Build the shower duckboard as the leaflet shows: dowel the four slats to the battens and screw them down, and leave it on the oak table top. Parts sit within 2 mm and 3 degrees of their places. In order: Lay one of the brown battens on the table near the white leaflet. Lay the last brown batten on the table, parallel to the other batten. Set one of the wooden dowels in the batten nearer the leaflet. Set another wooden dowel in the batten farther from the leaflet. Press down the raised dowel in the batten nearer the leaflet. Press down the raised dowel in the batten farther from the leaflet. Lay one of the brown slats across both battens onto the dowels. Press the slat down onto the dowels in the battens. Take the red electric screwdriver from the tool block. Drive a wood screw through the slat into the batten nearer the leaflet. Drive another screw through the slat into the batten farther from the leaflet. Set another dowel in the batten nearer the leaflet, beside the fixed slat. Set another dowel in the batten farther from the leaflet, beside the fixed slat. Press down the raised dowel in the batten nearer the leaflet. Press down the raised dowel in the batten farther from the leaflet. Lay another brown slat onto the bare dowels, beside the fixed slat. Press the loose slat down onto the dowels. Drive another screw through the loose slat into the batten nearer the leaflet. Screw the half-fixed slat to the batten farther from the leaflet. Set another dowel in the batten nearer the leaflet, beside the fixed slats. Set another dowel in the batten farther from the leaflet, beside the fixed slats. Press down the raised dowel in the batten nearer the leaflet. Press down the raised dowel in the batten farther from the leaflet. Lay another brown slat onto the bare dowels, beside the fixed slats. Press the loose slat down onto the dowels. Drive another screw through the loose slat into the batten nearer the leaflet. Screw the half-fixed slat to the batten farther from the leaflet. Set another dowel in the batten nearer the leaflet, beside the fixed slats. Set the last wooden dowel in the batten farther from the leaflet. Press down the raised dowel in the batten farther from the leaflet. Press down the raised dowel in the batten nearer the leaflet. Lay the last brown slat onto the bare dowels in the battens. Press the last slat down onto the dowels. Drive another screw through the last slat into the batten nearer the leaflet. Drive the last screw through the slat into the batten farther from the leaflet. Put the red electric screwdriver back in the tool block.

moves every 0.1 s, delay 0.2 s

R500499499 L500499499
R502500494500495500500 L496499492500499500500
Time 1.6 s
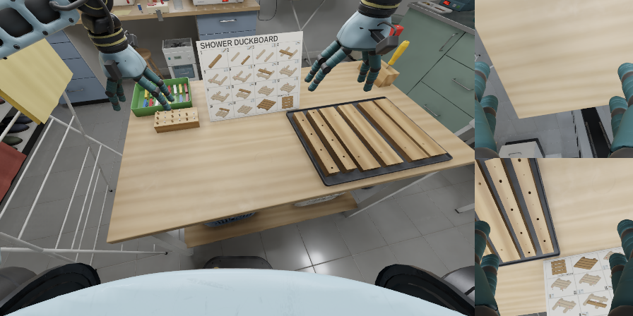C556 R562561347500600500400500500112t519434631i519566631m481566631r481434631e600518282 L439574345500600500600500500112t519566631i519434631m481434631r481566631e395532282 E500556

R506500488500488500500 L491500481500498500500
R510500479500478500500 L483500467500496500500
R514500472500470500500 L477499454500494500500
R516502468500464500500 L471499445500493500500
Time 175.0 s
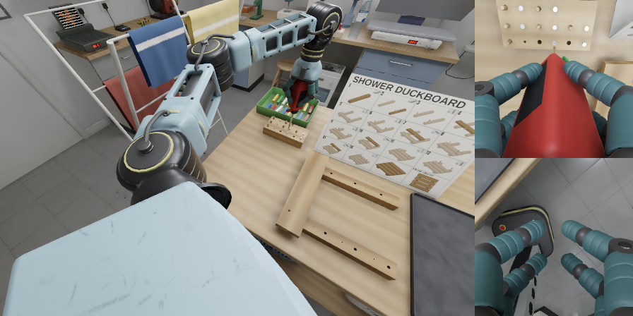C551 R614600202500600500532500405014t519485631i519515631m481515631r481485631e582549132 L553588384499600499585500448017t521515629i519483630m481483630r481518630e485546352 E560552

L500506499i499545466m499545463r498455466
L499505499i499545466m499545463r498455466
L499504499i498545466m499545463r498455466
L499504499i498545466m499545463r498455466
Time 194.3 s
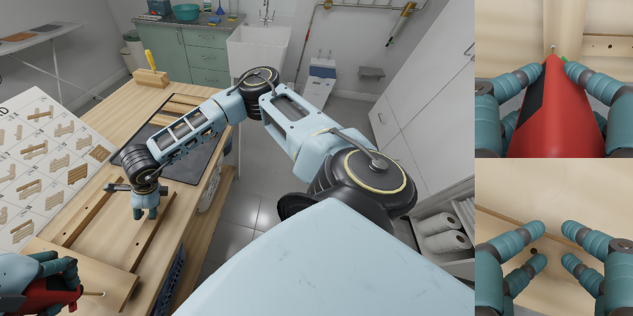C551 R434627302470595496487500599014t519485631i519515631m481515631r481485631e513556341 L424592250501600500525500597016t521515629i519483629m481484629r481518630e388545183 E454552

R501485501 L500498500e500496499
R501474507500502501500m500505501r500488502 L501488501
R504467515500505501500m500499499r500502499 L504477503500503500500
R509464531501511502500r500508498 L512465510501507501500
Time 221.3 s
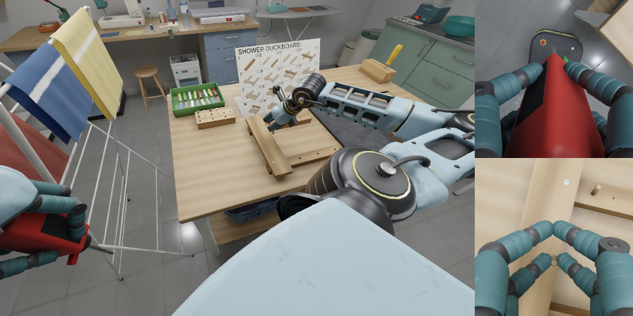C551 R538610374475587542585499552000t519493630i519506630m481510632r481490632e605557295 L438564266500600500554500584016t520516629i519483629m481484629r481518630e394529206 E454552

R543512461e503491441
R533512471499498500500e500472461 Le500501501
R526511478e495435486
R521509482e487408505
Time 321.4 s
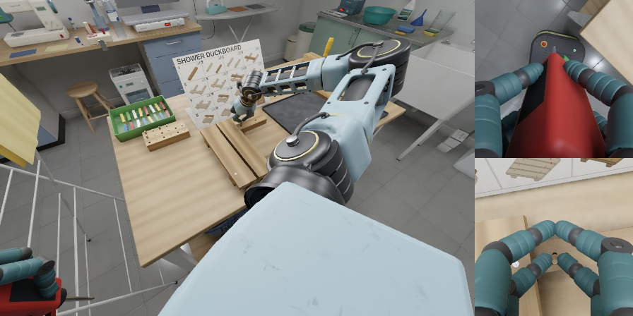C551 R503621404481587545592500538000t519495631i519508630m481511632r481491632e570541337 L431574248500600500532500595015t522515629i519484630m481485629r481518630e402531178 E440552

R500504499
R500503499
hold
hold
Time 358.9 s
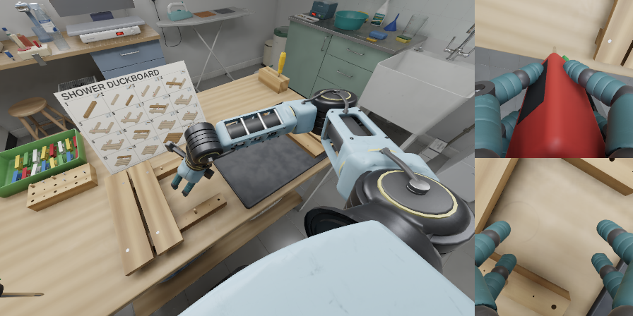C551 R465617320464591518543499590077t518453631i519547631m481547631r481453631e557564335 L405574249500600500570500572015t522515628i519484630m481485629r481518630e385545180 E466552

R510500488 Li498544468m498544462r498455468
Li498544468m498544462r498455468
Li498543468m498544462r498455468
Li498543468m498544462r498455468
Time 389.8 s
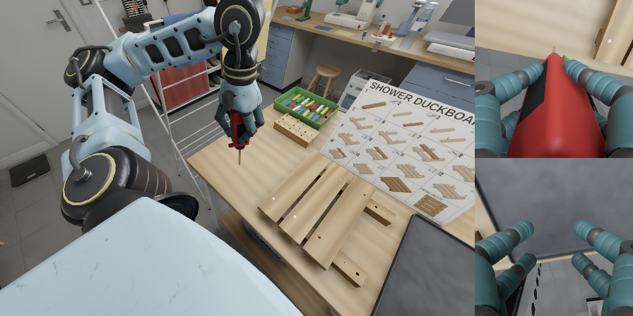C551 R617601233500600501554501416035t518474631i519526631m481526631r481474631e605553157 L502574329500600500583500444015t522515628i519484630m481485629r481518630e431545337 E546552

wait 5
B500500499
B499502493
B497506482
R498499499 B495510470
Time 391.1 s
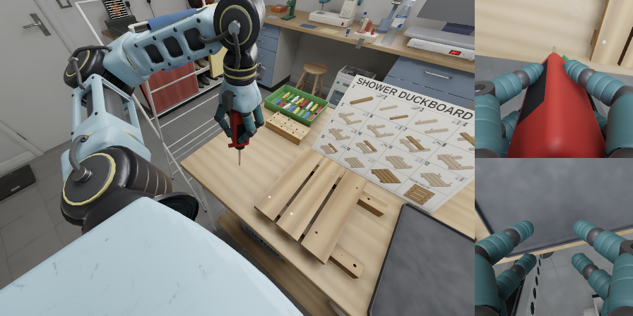C551 R617601232500600501554501416035t518474631i519526631m481526631r481474631e602553154 L502573329500600500583500444015t522515628i519484630m481485629r481518630e432545338 E546552

B489524428
B489525424
B488526422
B488526422
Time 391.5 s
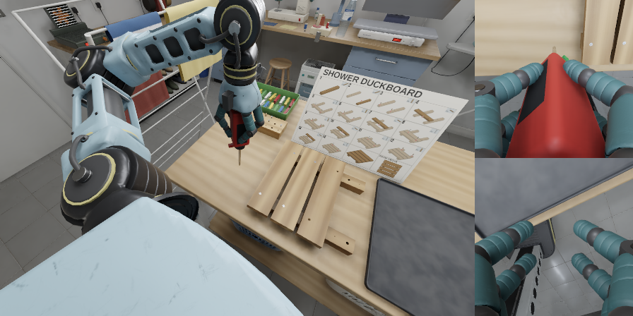C551 R617601232500600501554501416035t518474631i519526631m481526631r481474631e601553154 L502573329500600500583500444015t522515628i519484630m481485629r481518630e433545339 E546552

B489525425
B489523429
B490521435
B491519442
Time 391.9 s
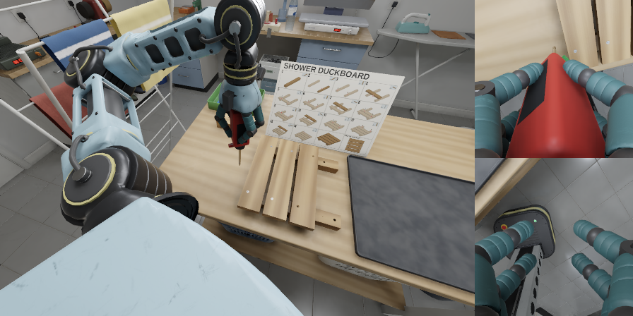C551 R617601232500600501554501416035t518474631i519526631m481526631r481474631e605553157 L502574329500600500583500444015t522515628i519484630m481485629r481518630e431545337 E546552

B492516451
B494513462
B496509473
B497505485
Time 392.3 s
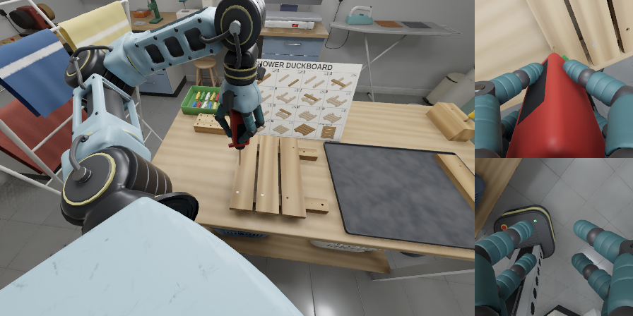C551 R617601232500600501554501416035t518474631i519526631m481526631r481474631e603553155 L502574329500600500583500444015t522515628i519484630m481485629r481518630e432545337 E546552

hold
hold
hold
hold
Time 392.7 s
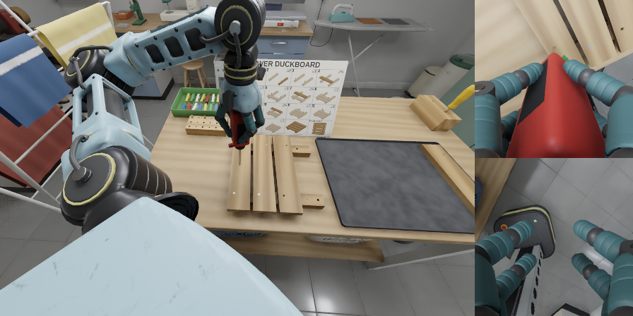C551 R617601232500600501554500416035t518474631i519526631m481526631r481474631e605553156 L502574329500600500583500444015t522515628i519484630m481485629r481518630e431545336 E546552

hold
L493499512500497500500
L487498526500494500500
L480498543500491500500
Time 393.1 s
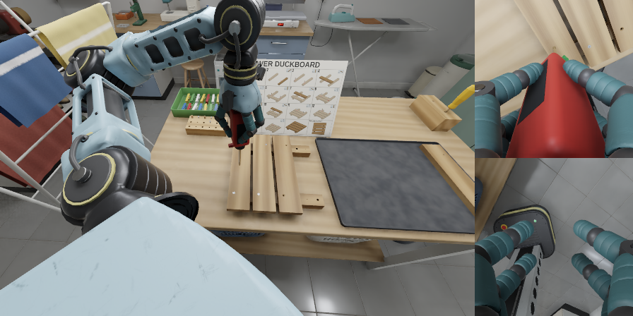C551 R617601232500600501554501416035t518474631i519526631m481526631r481474631e605553157 L502574329500600500583500444015t522515628i519484630m481485629r481518630e431545336 E546552

L474499554500489500500
L471499562500487500500
L469499566500486500500
L469499567501486500500
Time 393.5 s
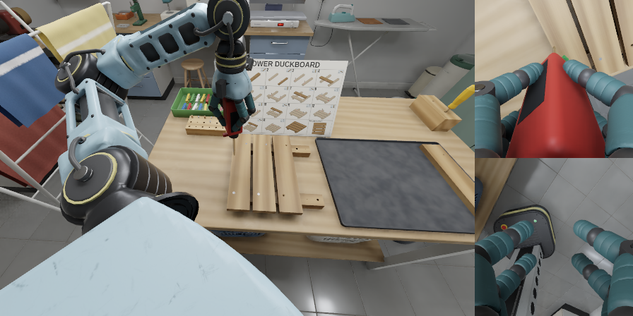C551 R617601232500600501554501416035t518474631i519526631m481526631r481474631e605553156 L495574345500600499589500454015t522515628i519484630m481485629r481518630e425547333 E546552

L469499567501486500500
L469502566501486500500
L469506565501486501500
L471514562502486501500
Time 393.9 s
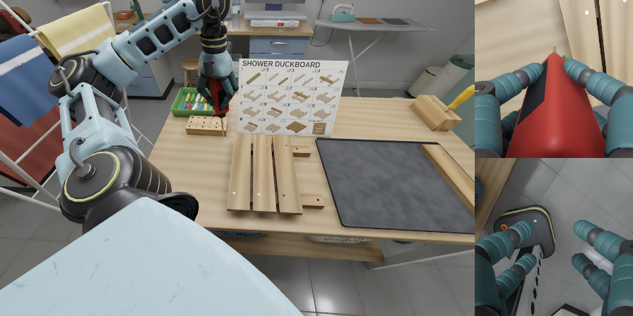C551 R617601232500600501554501416035t518474631i519526631m481526631r481474631e605553156 L485574368501600498595499469015t522515628i519484630m481485629r481518630e424548333 E546552

L473522558502487501500
L476524551502488500500
L480522542502490500500
L485516531502492501500
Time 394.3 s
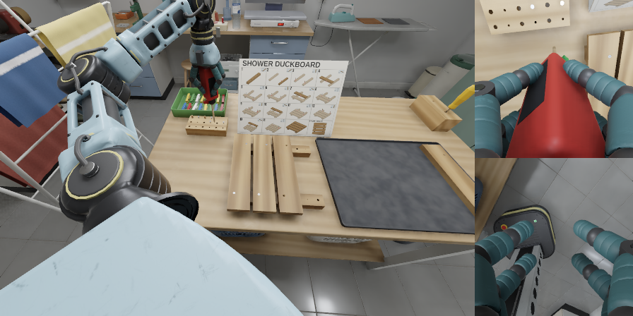C551 R617601232500600501554500416035t518474631i519526631m481526631r481474631e605553156 L476578388501600498599499484015t522515628i519484630m481485629r481518630e428548335 E546552

L490510520502495501500e510497504
L495505510
L498500503501499500500
hold
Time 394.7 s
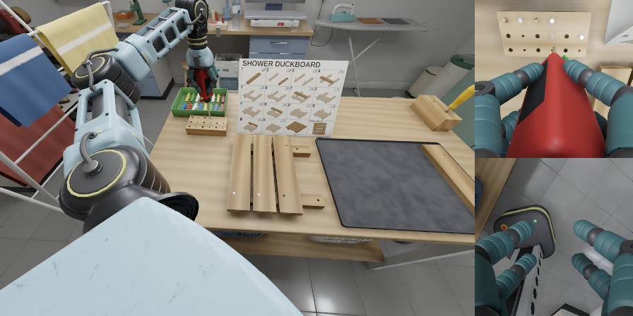C551 R617601232500600501554500416035t518474631i519526631m481526631r481474631e605553156 L470586400501600498600499494015t522515628i519484630m481485629r481518630e432549337 E546552

hold
L500498499
hold
hold
hold
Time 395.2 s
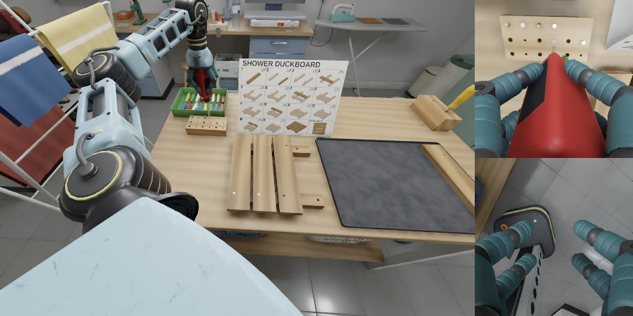C551 R617601232500600501554500416035t518474631i519526631m481526631r481474631e605553156 L469586402501600498600499495015t522515628i519484630m481485629r481518630e432548337 E546552

hold
L500498497
L501497497
hold
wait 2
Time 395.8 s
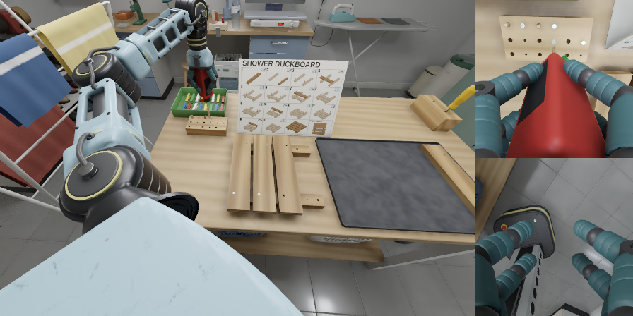C551 R617601232500600501554500416035t518474631i519526631m481526631r481474631e605553156 L470586402501600499600499495015t522515628i519484630m481485629r481518630e432548337 E546552

L499503499
L499507500501500500500
L499509500
L499507500
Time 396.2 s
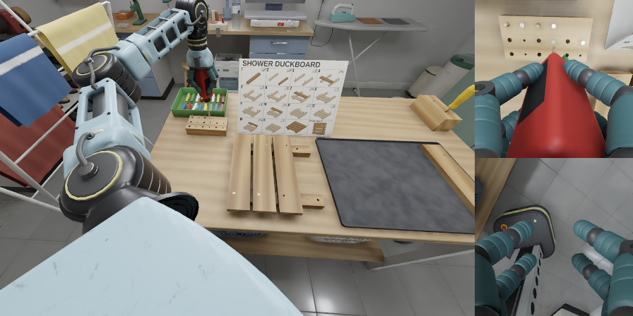C551 R617601232500600501554500416035t518474631i519526631m481526631r481474631e605553156 L470587402501600499600499495015t522515628i519484630m481485629r481518630e432548337 E546552

L499506499
L500505499
L500505498
L500504498
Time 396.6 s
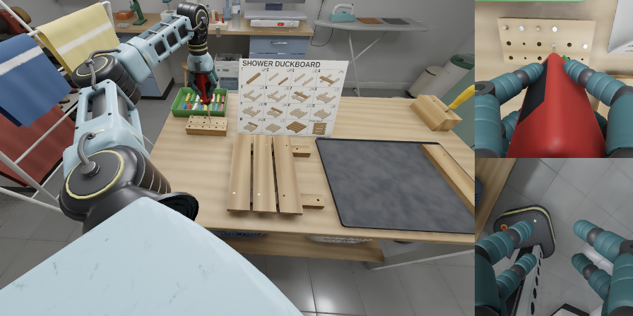C551 R617601232500600501554500416035t518474631i519526631m481526631r481474631e605553156 L469590402500600499600499495015t522515628i519484630m481485629r481518630e432549337 E546552

hold
L500502499
hold
hold
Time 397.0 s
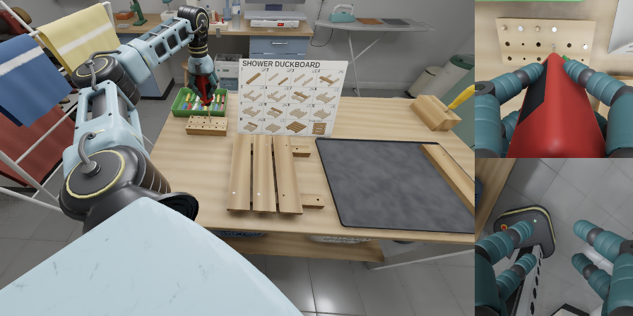C551 R617601232500600501554501416035t518474631i519526631m481526631r481474631e605553157 L470591403501600500600499495015t522515628i519484630m481485629r481518630e432549337 E546552

hold
L499501499
L499495499
L499488499
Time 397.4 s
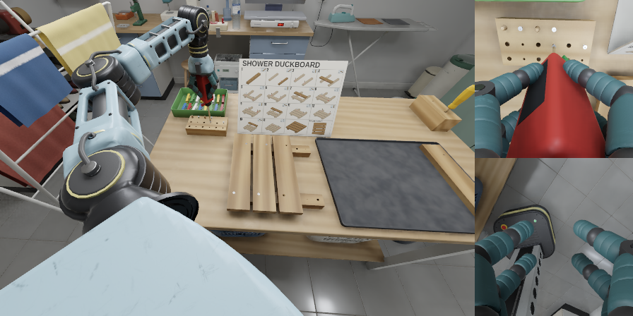C551 R617601232500600501554501416035t518474631i519526631m481526631r481474631e605553157 L470591403501600500600499495015t522515628i519484630m481485629r481518630e432549337 E546552

L500481499
L500477498
L500476497
L500477498
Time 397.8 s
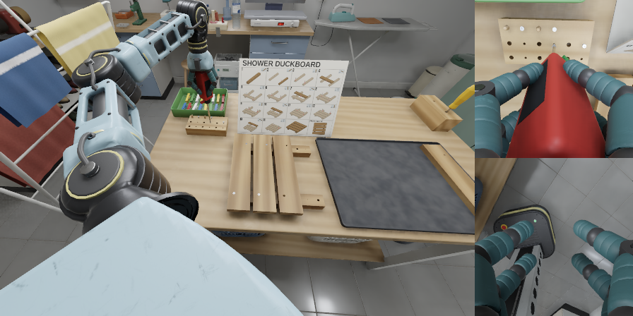C551 R617601232500600501554500416035t518474631i519526631m481526631r481474631e605553156 L470587402501600499600499495015t522515628i519484630m481485629r481518630e432548337 E546552

L500479498
L500483499
L500488498
L500493498
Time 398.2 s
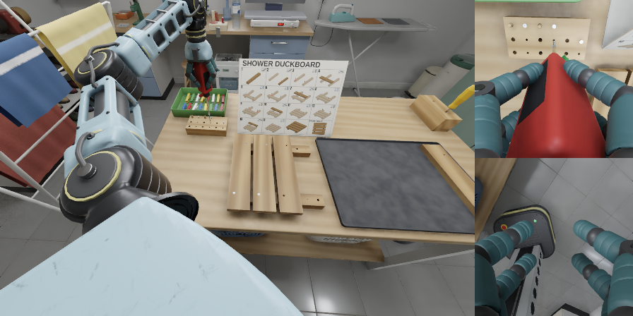C551 R617601232500600501554500416035t518474631i519526631m481526631r481474631e605553156 L470580402501600499600499495015t522515628i519484630m481485629r481518630e434547338 E546552

hold
hold
hold
L511491493
L523484487
